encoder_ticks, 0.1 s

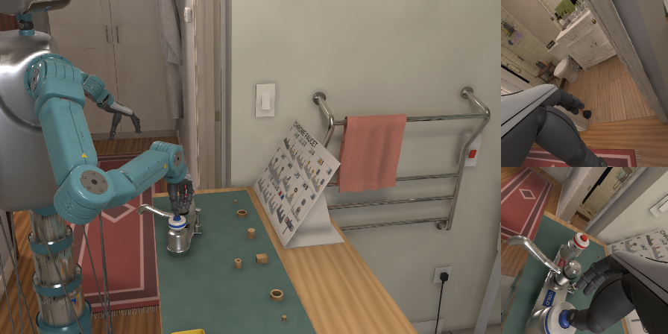R joints -19 57 -5 130 51 -55 -4, 305 -274 135, -2 -2 -100, 78 63 -2, 33, tips 15 22 124, 24 71 125, 6 71 125. L joints 49 78 -80 130 23 -62 83, 370 336 162, 0 0 -100, -98 -20 0, 96, tips 15 12 123, 21 -106 124, 4 -106 125. Torso joints 482. Base. Camera -210 -1383 780, 52 76 -39, 83 -55 2
1832,2700,1993,3531,2634,1422,1998,33,15,22,124,24,71,125,6,71,125,2601,2940,1141,3532,2308,1344,2994,96,15,12,123,21,-106,124,4,-106,125,482,0,0,2048

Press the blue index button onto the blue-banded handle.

1805,2709,2023,3548,2645,1433,1999,62,15,4,125,24,86,125,6,86,125,2602,2943,1142,3536,2309,1343,2994,96,15,12,123,21,-106,124,4,-106,125,482,0,0,2048
